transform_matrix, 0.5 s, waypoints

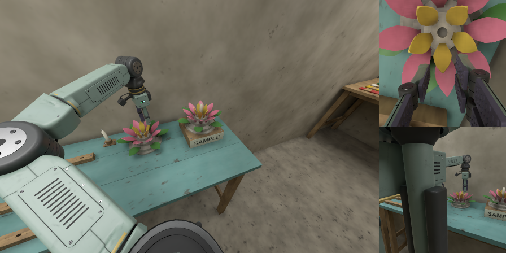R 771 69 967, 2 -2 -100, 93 38 1, 31. Base. Camera 238 -20 1348, 74 -18 -65, -24 -97 0
matrix: -0.375 0.927 0.018 0.771 0.926 0.376 -0.023 0.069 -0.028 0.008 -1.000 0.967; gripper: 0.031
base: 0.000 0.000 0.000

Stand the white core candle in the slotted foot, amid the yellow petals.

matrix: 0.161 0.987 0.005 0.767 0.987 -0.161 -0.030 0.100 -0.029 0.009 -1.000 0.969
